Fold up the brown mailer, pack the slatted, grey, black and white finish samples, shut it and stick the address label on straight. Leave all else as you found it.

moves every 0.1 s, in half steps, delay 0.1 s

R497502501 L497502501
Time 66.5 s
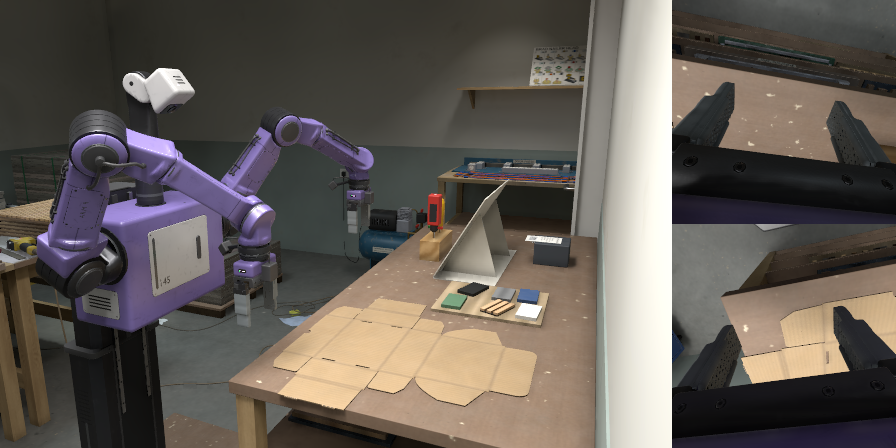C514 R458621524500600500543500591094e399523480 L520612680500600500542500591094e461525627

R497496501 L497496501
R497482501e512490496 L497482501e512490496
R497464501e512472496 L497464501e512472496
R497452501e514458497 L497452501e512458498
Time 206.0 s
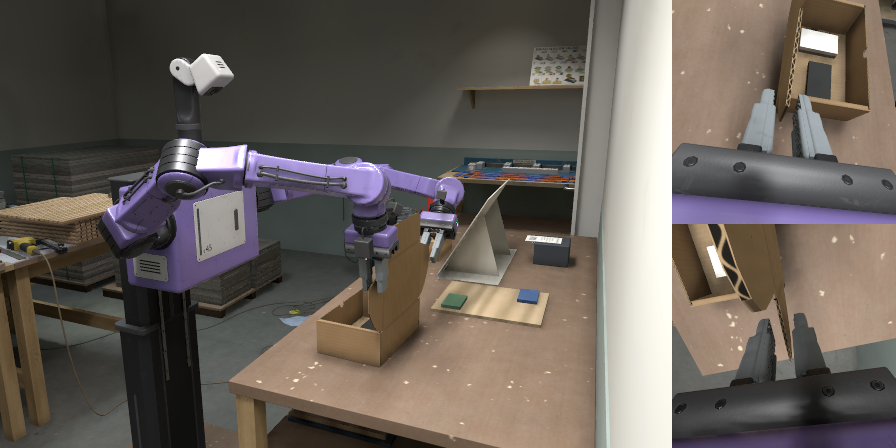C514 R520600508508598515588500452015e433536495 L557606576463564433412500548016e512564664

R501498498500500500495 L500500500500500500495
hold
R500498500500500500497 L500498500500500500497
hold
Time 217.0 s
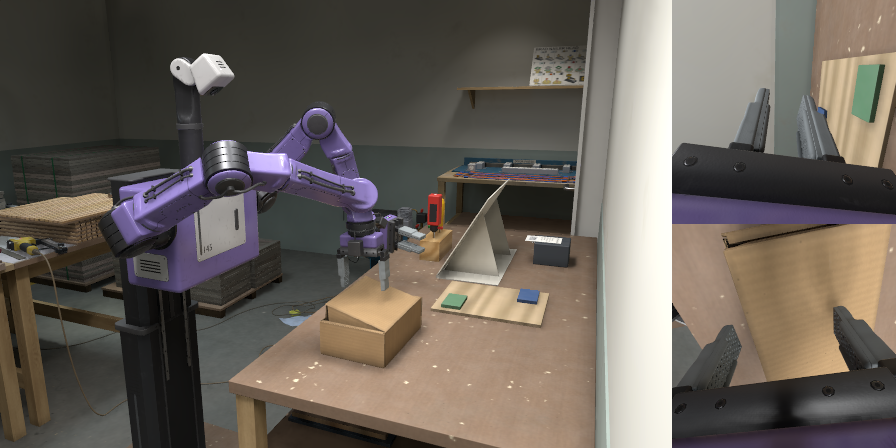C514 R514616562508600496589491455094e445536516 L561605610571512431509596526030e489522632

R423512536495500491500 L523488511564522441500e500510472
R450544523496500494500 L523490511563520439500
R475560514 L524494510563520439500
R491560505 L523496507559520437500
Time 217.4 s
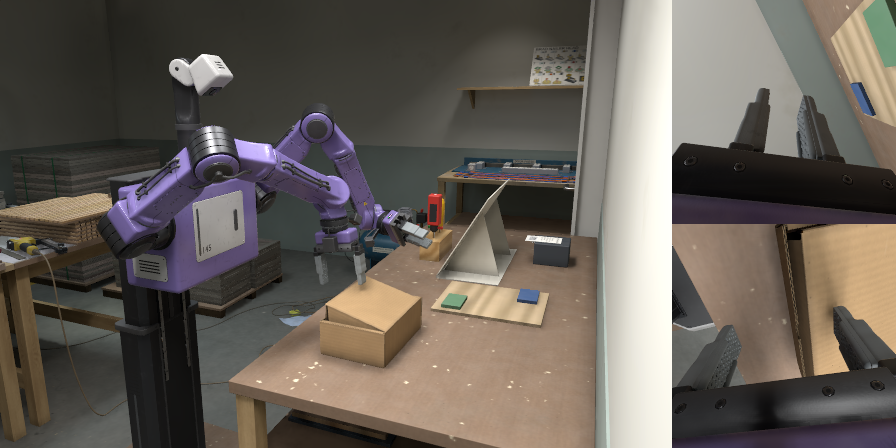C514 R504620567513599493588486455094e443533516 L565603612567515427545570555030e490524628

R497554501 L519496507558520435500
R498544499 L515496506555520431500
R500534500 L513498505553520431500
R500522500 L510502502549522429500
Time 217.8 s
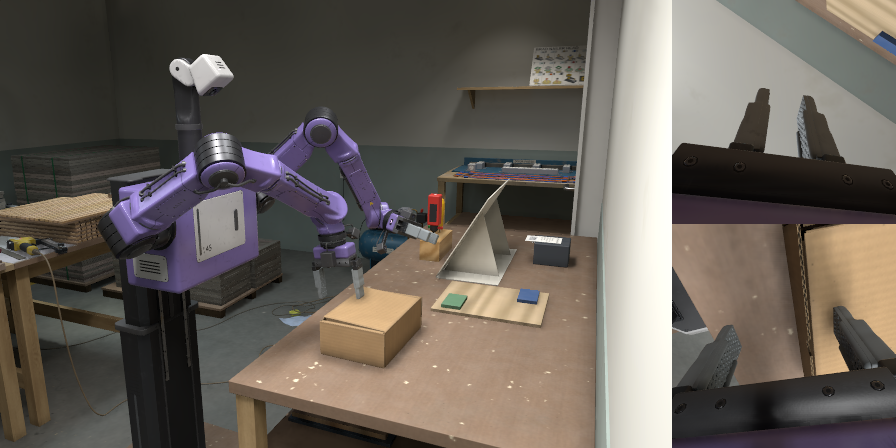C514 R504628567513599493588485455094e445536516 L568602613564514424570531565030e492526627

L508504501548524427500
R501484498 L506504502547524426500
R501452498502500501494 L504506501545524425500
R506416491506500502500 L504506501545524425500
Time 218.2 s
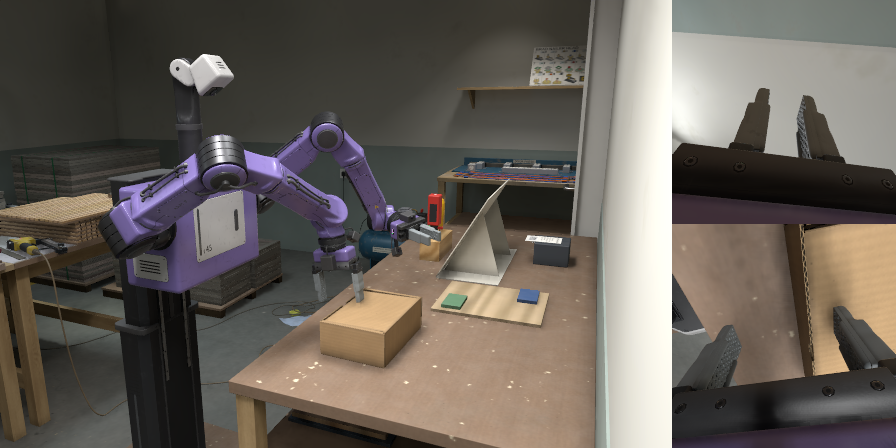C514 R504627567513599494588486455094e444536516 L570603613557509418580473553030e497530630

R512390481510500502500e463464473 L503506499545524425500
R521376469514498501494 L501506498543524424500
R527374459519498501500 L501508498543524424500
R528376455521498502494 L500508500543524424500
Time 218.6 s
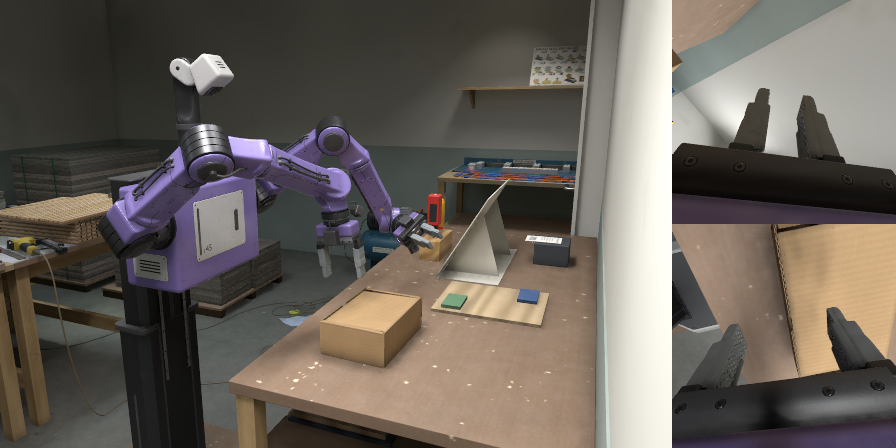C514 R507607563512599501589490455082e438530510 L570604613548507412564429529030e500533635

R530378452523498503500 L502508501545524425500
R529380453523498503494 L502508501541522430500
R528386455521498502500 L502508501534520440500e506508507
R525402463519498501494 L502506501524514460500
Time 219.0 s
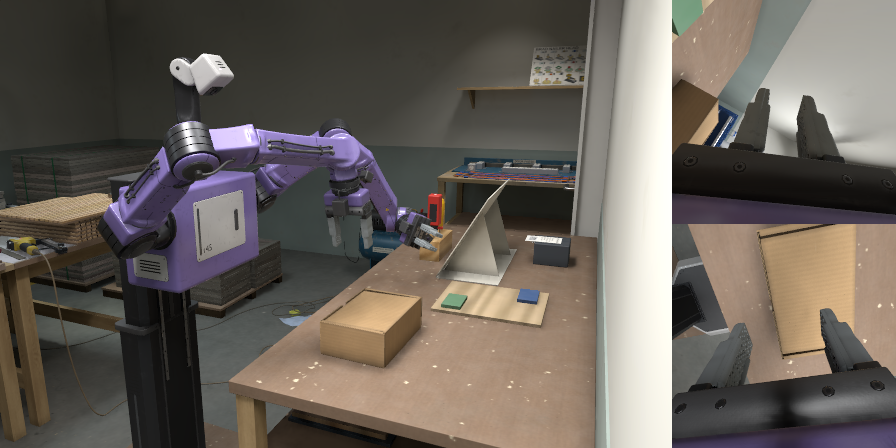C514 R512586554511598515589497455070e433529504 L570605613539510409529404502030e502535639

R520426471514498501500 L500504500513508479500
R511452483508498501494
L500500500
R501492498500500500494
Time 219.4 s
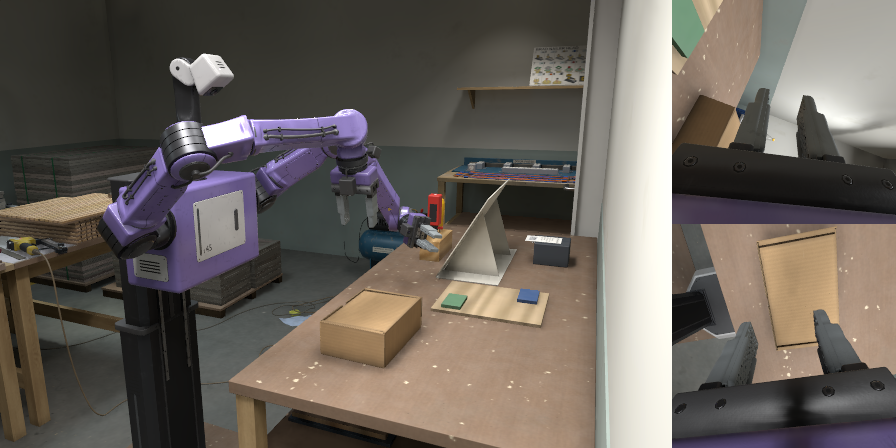C514 R514575550510597522590500456058e433529503 L570606613537512408520402496030e502535638

hold
R500500500500500500494
hold
R500500500501500498494
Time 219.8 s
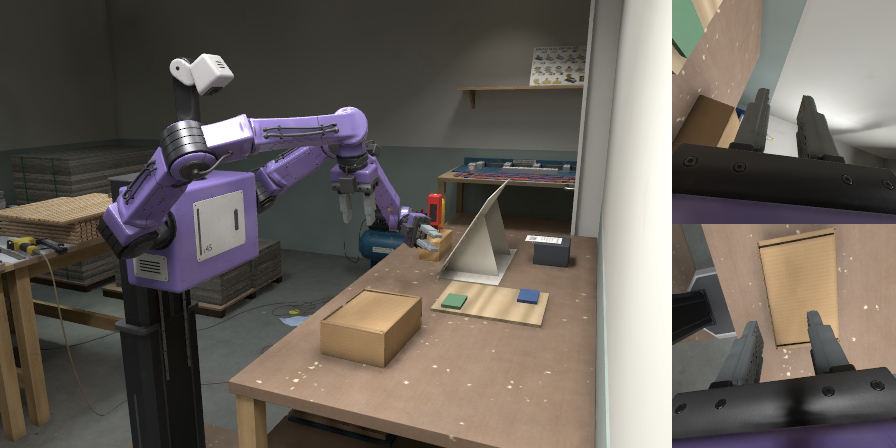C514 R514575550510597521590500456046e433529503 L570606613537512408520402496030e502535638

hold
R500500500500500500494
hold
R500500500500500500494
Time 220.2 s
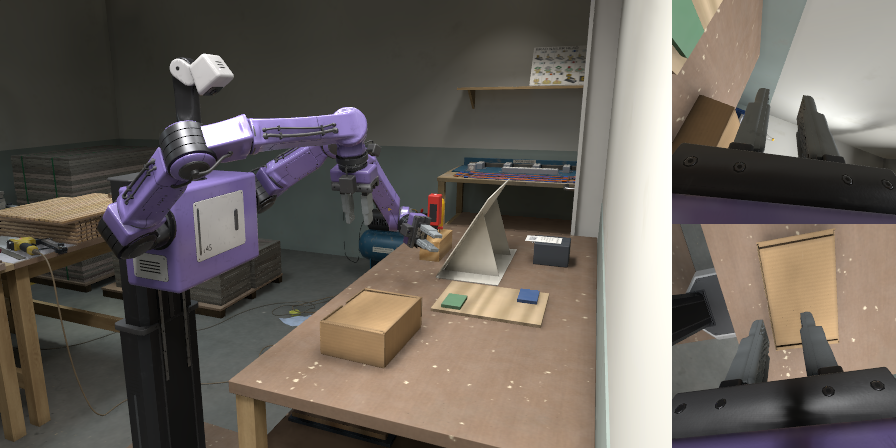C514 R514575550511597522590500456034e433529503 L570606613537512408520402496030e502535638

hold
hold
B500500502
B500500507
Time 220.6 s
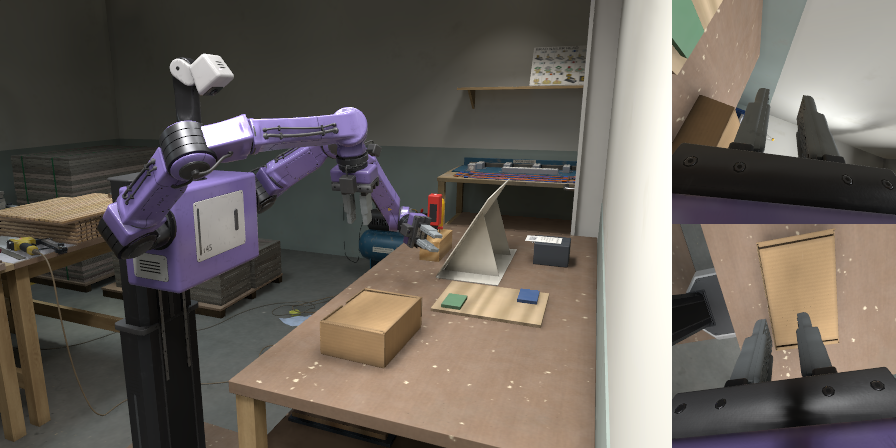C514 R515575551511597522590500456028e433529503 L570606613537512408520402496030e502535639

B500500514
R500500500 B501500521
R501500503 L499500504 B501500528
B501500535
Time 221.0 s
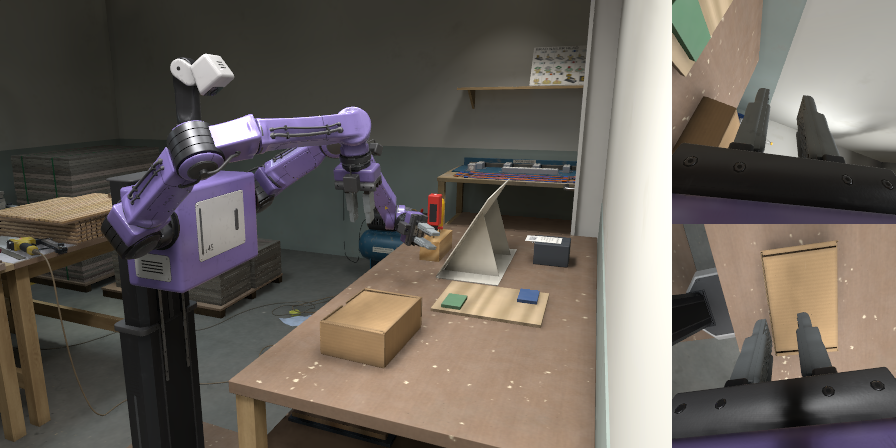C514 R517575556510597522592500460028e436529504 L570606621541512410521402497030e501535642

B501500542
L499500502 B500500549
B500500554
R486496507 L488496508 B501500559
